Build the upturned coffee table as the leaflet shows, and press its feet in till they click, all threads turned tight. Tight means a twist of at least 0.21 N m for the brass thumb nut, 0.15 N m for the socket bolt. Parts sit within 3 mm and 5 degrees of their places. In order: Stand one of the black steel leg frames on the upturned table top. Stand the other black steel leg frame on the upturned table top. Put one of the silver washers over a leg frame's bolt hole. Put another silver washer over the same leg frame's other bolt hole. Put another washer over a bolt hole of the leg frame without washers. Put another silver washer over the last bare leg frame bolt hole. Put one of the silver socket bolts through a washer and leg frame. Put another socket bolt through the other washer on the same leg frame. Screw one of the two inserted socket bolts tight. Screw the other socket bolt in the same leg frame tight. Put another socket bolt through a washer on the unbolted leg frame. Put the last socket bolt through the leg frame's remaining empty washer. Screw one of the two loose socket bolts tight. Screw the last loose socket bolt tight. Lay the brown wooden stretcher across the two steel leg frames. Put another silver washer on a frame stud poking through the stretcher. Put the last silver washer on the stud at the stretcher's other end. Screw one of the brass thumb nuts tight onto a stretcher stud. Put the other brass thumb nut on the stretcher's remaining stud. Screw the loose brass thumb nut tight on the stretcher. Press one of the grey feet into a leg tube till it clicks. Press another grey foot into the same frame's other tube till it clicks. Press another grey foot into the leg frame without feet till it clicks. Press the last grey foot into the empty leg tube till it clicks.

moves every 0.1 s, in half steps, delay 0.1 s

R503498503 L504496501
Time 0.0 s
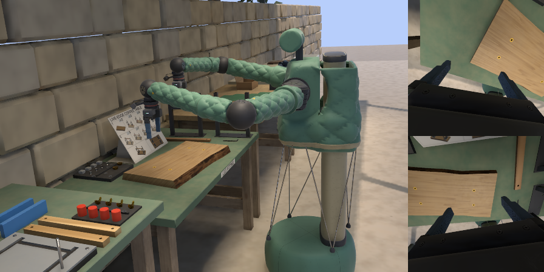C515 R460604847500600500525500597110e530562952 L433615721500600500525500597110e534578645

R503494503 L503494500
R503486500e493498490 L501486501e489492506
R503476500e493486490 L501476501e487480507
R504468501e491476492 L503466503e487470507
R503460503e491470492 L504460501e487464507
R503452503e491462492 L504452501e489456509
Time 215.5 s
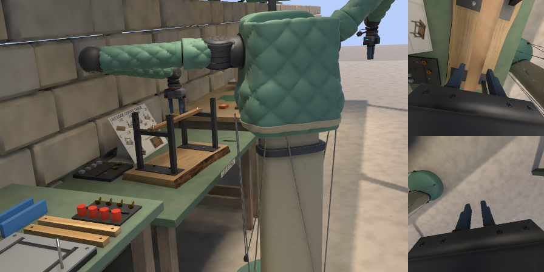C515 R739558859500600500571500570023e733438750 L456603796500600500587500451049e377522700

L499400499
L500396497e501480496
L498414496e503480503
L498436496
L498464496
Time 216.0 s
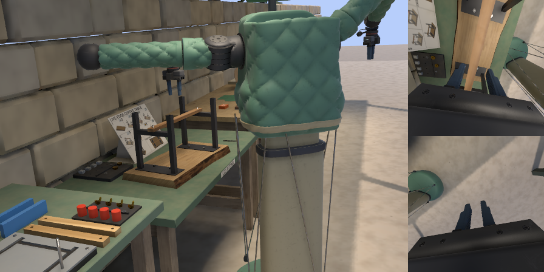C515 R739559859500600500571500570023e733438750 L456580796500600500587500451049e378519697

L500484497
hold
hold
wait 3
L500500497
hold
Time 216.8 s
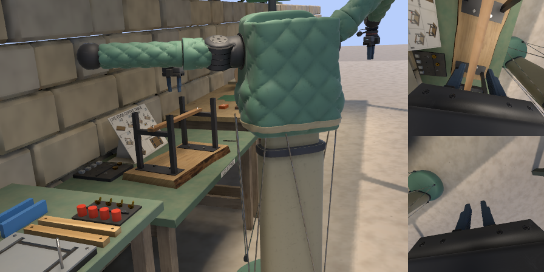C515 R739558859500600500571500570023e733438750 L456578795500600500587500451049e378518697

hold
hold
B498501500
B490505501
B479511502
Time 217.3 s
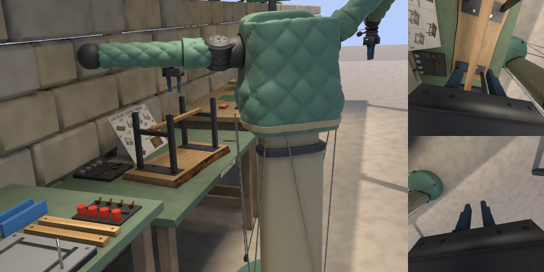C515 R739559858500600500571501570023e733438748 L456579795500600499587500451049e377518695

B467516502
B458521503
B450525504
B444528505
B443528504
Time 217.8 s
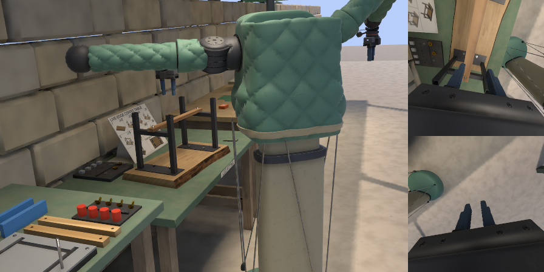C515 R729557833500600500570500571023e725437725 L448578766500600500588500452049e371519666

B441529505
B442528505
B446527504
B453524503
L498498496 B462519503
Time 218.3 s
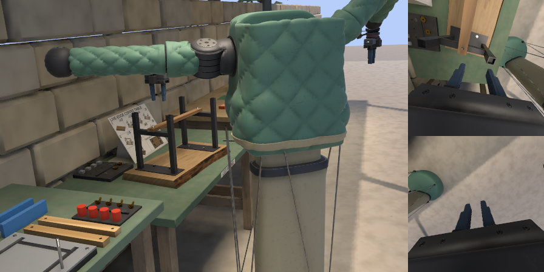C515 R720558805500600500569500572023e717438698 L439578734500600500588500453049e363518634

B472514503
B484508502
hold
hold
hold
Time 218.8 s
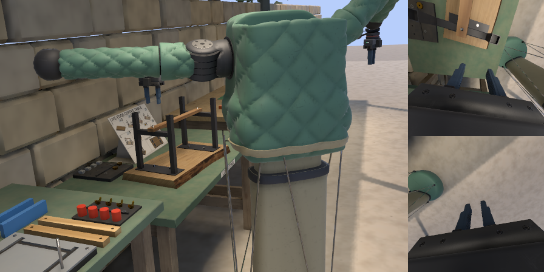C515 R716559799500600500569500573023e715438691 L436579726500600500589500454049e361518625

hold
hold
hold
hold
hold
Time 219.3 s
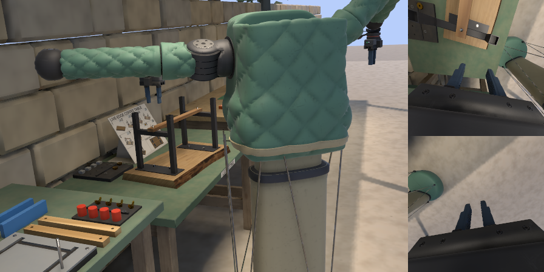C515 R717558798500600500569500573023e715437689 L436578725500600500589500454049e361519624

hold
hold
L487504502500506500474
L473514505501512501500
L455536512501518501500
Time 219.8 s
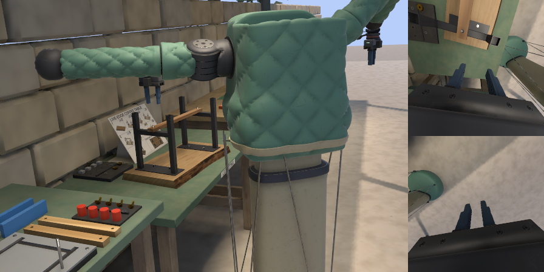C515 R717559799500600500569500573023e715438690 L434580727500600500587500450025e361519623

L438558521500522500500
L430572527501526499500
L426574528501526499500
L424572530500524500500
L426568531501524501500
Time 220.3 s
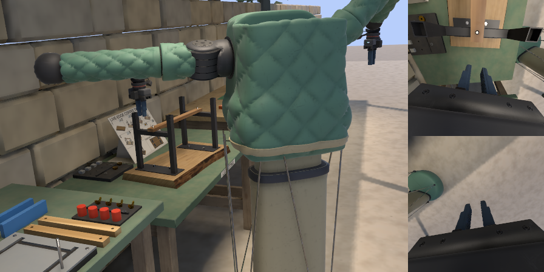C515 R717558799500600500569500573023e715438690 L416598734501600500574499432023e361523622

L429566531501524501500
L424566533501524501500
L424566536501524501500e498496540
L424566538501524501500e498496545
Re499502510 L426564540501524501500e500496552
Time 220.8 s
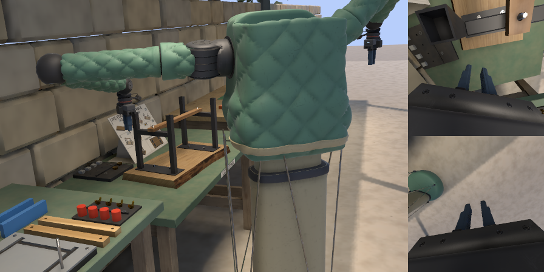C515 R717558798500600500569500573023e715437690 L396616743500600500557500418023e361523628

L427566541500522500500
L429562545501522501500
L433562547501522501500
L435562551501524501500
L438562556501524501500e508510588
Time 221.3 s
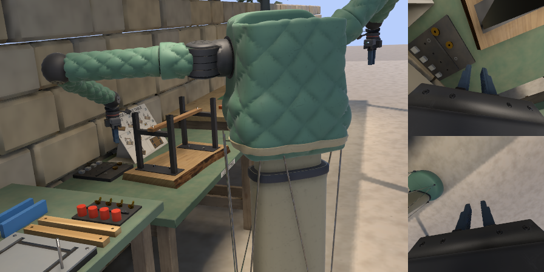C515 R717558798500600500569500573023e715437690 L377634756500600500538500407023e361524643

L442562561501522501500e510508593
L446560568501522501500
L453556572501522501500
L461556579501522501500
L471554583500520500500
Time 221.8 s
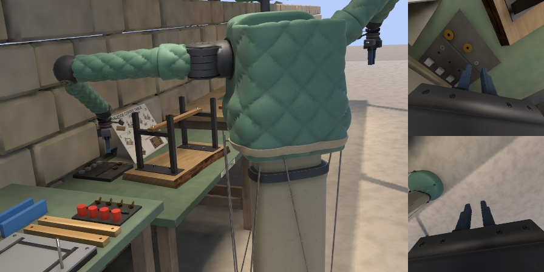C515 R717558799500600500569500573023e715438689 L363651774500600500518500402023e365529666

L476552585500520500500e539542615
L482550591501518501500e546544614
L489548587501516501500e550552609
L497544569501512501500e547550590
L501532545501508501500e538538564
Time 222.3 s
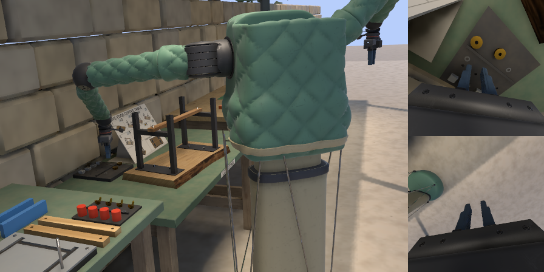C515 R717559799500600500569500573023e715437689 L359665796500600499503499400023e375540691

L500516523
hold
hold
hold
hold
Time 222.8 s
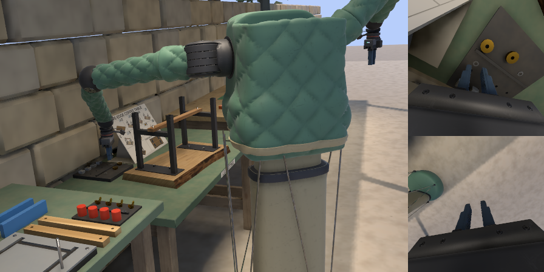C515 R717558798500600500569500573023e715437689 L359667799500600500501500400023e377542695

hold
L501518499
L501536499
L500538497
L500530497
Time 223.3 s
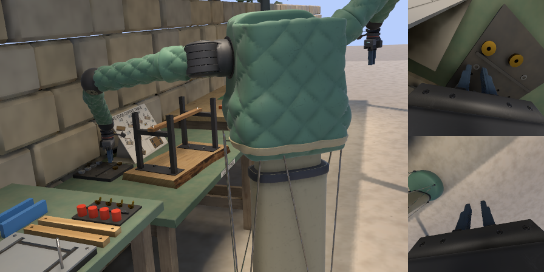C515 R717559799500600500569500573023e715437689 L359674800500600499501499400023e379546697

L500518497
L500512497
L500504497
hold
hold
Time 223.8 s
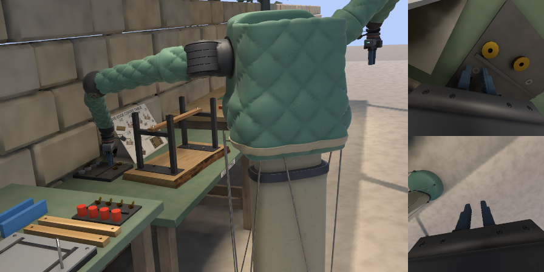C515 R717559798500600500569500573023e715437689 L359676800500600500501500400022e380548697

L501504499500500500491
hold
hold
L500504497
hold
hold
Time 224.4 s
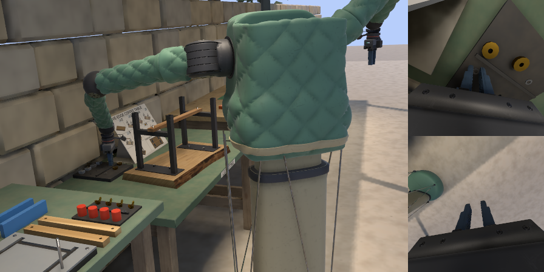C515 R717559798500600500569500573023e715437689 L359676800500600500501500400015e380549697

L500476494e500490503
L501448487e489468492
L511420474501500499500e474452467
L525406460e468444453
L547404462e472448454
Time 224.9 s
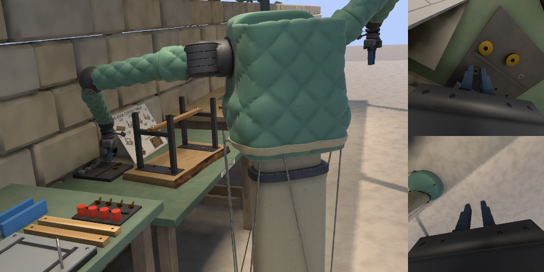C515 R716559799500600500569500573023e715437689 L361665796500600500501500400015e373537688

L567414479e485456475
L582424498499500499500e497466500
L589432516e506472517
L595442528e513478535
L595446533e518480545
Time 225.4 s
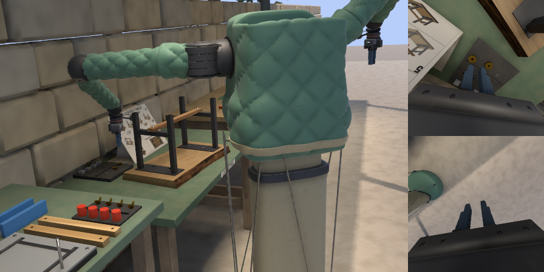C515 R717558798500600500569500573023e715437690 L380645795500600500501500400015e371527685

L597448538500502497500e522482552
L591452538e524486553
L591450541e528488557
L593454542e534488566
L593458545e538486570
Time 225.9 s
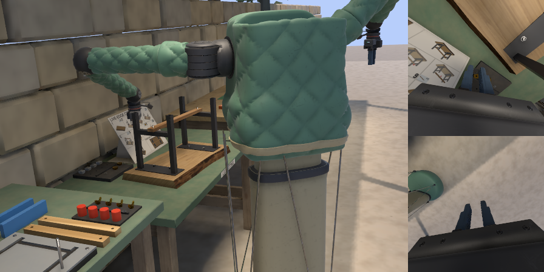C515 R717558798500600500569500573023e715437689 L405632806501600500500500400015e376521696

L593458548500500500500
L594458546
L591462543e545492568
L593458545e553486575
L594458546
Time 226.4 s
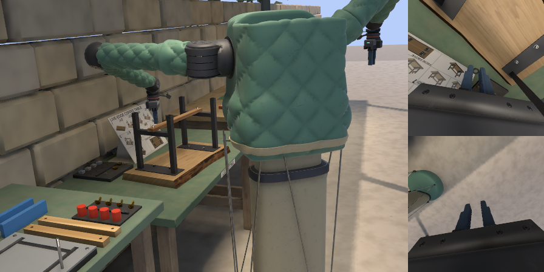C515 R717559799500600500569500573023e715437689 L430622819501600500501500400015e386516712

L594460546
L593462548e561494572
L590462545e567490575
L594460543e567492569
L596462539501500501500e569496569
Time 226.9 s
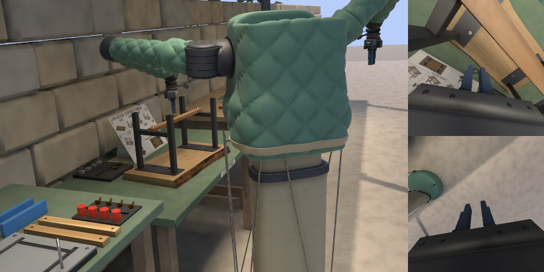C515 R717559799500600500569500573023e715437689 L455612832501600500501500400015e400512728

L596462539e574494568
L596466536e575496563
L591472532e573502559
L573482523
L547496512
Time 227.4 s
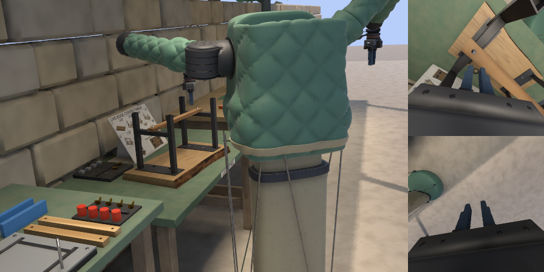C515 R717559799500600500569500573023e714437688 L478605842500600500501500400015e413509739

L518504504500500500500
hold
hold
L498498496
hold
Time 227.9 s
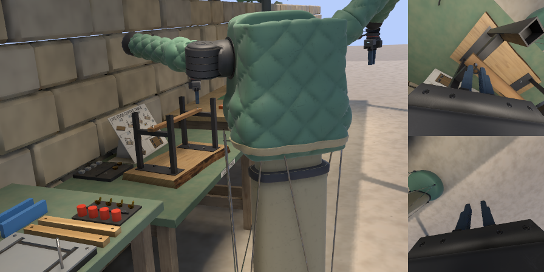C515 R717558798500600500569500573023e714437688 L484605844500600500501500400015e417510742

hold
hold
hold
hold
hold
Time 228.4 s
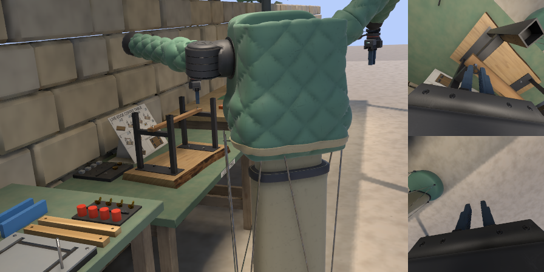C515 R717559799500600500569500573023e714437688 L485605844500600500501500400015e417510742

hold
L497510497
L496522496
L496524496
L497512497
L499506499
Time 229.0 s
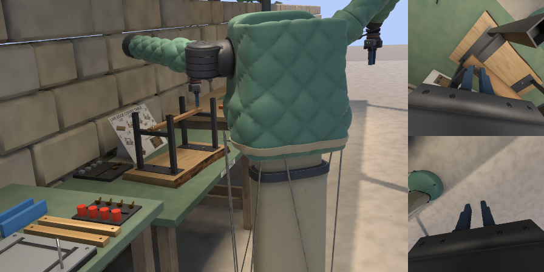C515 R717559799500600500569500573023e714437688 L484609844500600500501500400015e417513742

L500502497
L498502496
L497502497
L497504497
L497508497
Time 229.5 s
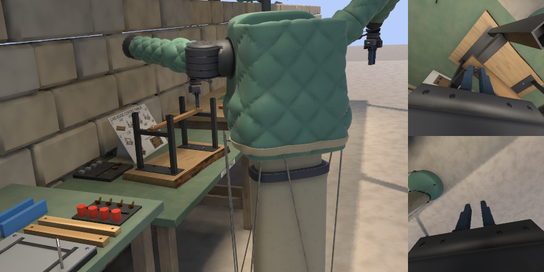C515 R717559798500600500569500573023e714437688 L484611844500600500501500400015e417514743

L497508497
L497506497
hold
L498500496
hold
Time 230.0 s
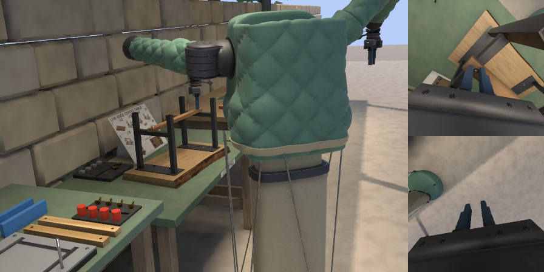C515 R717559799500600500569500573023e714437688 L484613844500600500501500400015e417515743

hold
L499496499500500500507
Le519506515
hold
L498498496
L498498496
L497480497
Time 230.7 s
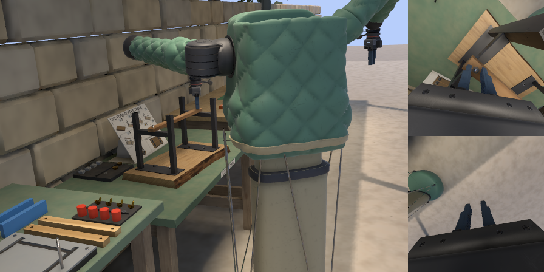C515 R717559798500600500569500573023e715436689 L484613844500600500501500400022e417514743

L494466494
L476468488
L451480478500502500500e481494485
L426490468500504500500e465496472
L407496461500506500500e451502459
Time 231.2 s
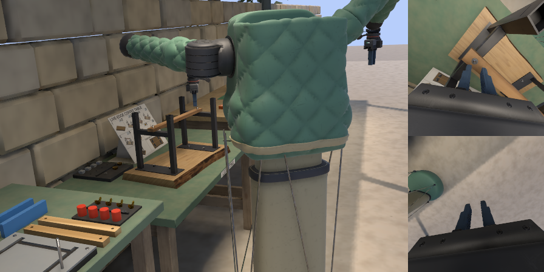C515 R717559799500600500569500573023e715436689 L479608842500600500500500400022e413511740

L399502455500508500500e445510453
L397508454500510500500e448512453
L403516454500512500500e452516454
L404522453500514500500e454520453
L410534450500520500500e458522454
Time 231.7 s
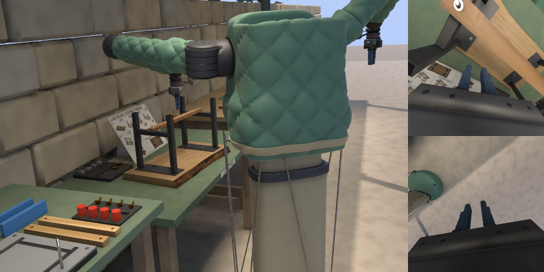C515 R717558798500600500569500573023e715437689 L452610829500600500491500400022e394512721

L414542448500522500500
L420550445500524500500
L425554445500524500500
L424560441500522500500e471530461
L427556444500518500500e477522467
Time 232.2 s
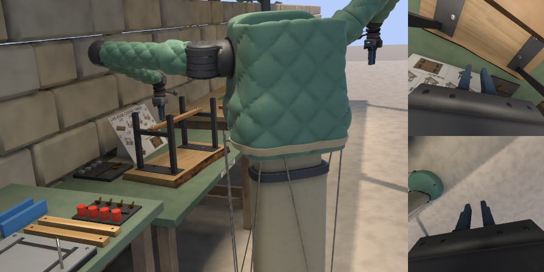C515 R717558798500600500569500573023e715437689 L430623816500600500470500404022e382519707

L425556442500516500500
L424554441500514500500
L421548441500510500500
L421544444500508500500e479520461
L417546442500508500500
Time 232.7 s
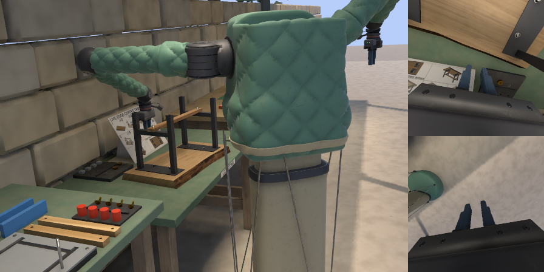C515 R717559798500600500569500573023e715437689 L410638801501600500459500409022e374524692

L417544442501506501500
L417544442500504500500
L415542441500504500500e485520464
L418540444500504500500e488516466
L414542442501504501500e488518463
